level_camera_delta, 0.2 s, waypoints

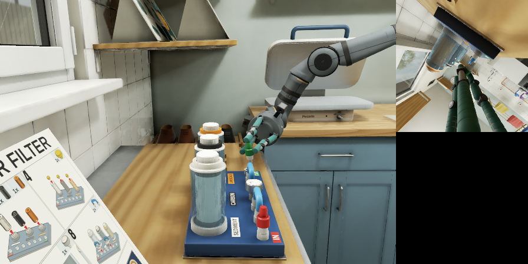R 131 250 835, -44 7 -89, 21 98 -3, 26. Base. Camera 1207, -1 24 97, 100 3 0

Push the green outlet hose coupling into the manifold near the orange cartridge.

R495511499497504507491 B501500500
